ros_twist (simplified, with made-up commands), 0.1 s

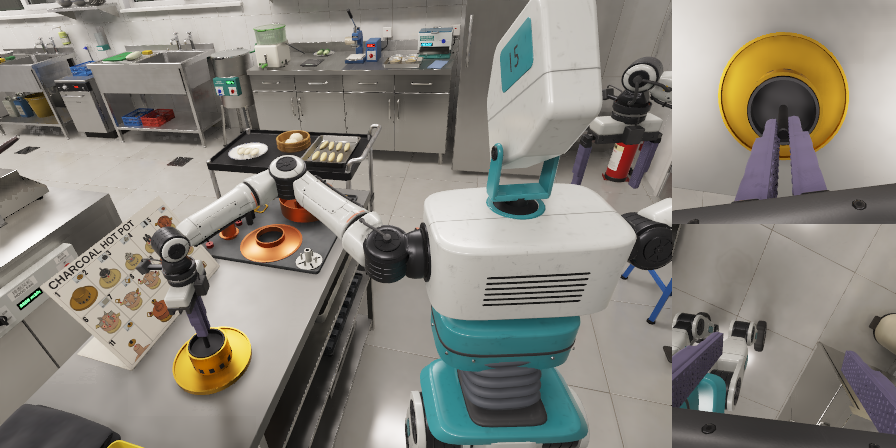R 300 -309 330, 0 0 -100, 0 -100 0, 128. L 81 686 123, 0 1 -100, 100 3 0, 11. Base. Camera -570 290 859, 82 6 -57, 2 -100 -8

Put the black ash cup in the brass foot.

right_twist: {linear: {x: 0.000, y: 0.000, z: 0.000}, angular: {x: 0.00, y: 0.00, z: 0.00}}
right_gripper: {position: 0.128}
left_twist: {linear: {x: 0.000, y: 0.002, z: -0.024}, angular: {x: 0.00, y: 0.00, z: 0.00}}
left_gripper: {position: 0.000}
cmd_vel: {linear: {x: 0.000, y: 0.000}, angular: {z: 0.00}}
